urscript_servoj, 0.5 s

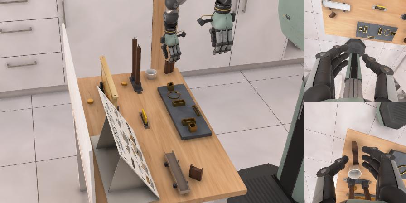R joints 87 69 -122 80 -55 8 -5, 451 -540 88, -1 5 -100, -29 95 6, 34, tips 0 -26 144, 23 25 146, 0 25 146, -23 25 146. L joints 134 11 -114 101 -68 40 -92, 484 20 461, 0 0 -100, 0 -100 0, 34, tips 0 27 145, 23 -25 147, 0 -25 147, -23 -25 147. Torso joints 849. Base. Camera 1205 1333 1266, -27 -76 -59, -95 31 3
servoj([1.5146, 1.2104, -2.1342, 1.3985, -0.9587, 0.1327, -0.0797]) # right
rq_move(187) # right
set_thumb([0.000, -0.026, 0.144]) # right
set_index([0.023, 0.025, 0.146]) # right
set_middle([0.000, 0.025, 0.146]) # right
set_ring([-0.023, 0.025, 0.146]) # right
servoj([2.3406, 0.1986, -1.9906, 1.7541, -1.1857, 0.6935, -1.6111]) # left
rq_move(187) # left
set_thumb([0.000, 0.027, 0.145]) # left
set_index([0.023, -0.025, 0.147]) # left
set_middle([0.000, -0.025, 0.147]) # left
set_ring([-0.023, -0.025, 0.147]) # left
set_torso([0.849])
set_base([0.000, 0.000, 0.0000])

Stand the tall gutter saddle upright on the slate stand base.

servoj([1.4474, 1.1738, -2.1338, 1.3523, -0.8949, 0.1409, -0.0744]) # right
rq_move(186) # right
set_thumb([0.000, -0.027, 0.145]) # right
rq_move(186) # left
